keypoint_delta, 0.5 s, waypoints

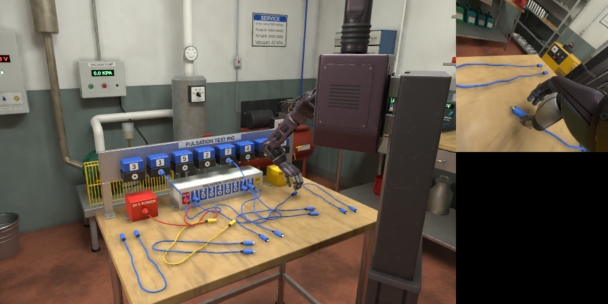R 290 548 1338, 12 99 5, 77 -6 -63, 28, tips 13 19 104, 18 60 105, 3 60 105, -11 60 102, -23 62 92. Base. Camera 1414, 0 28 96, 100 0 0

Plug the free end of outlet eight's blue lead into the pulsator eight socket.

R502535500502500494495500501t500500500i500500500m500500500l500500499
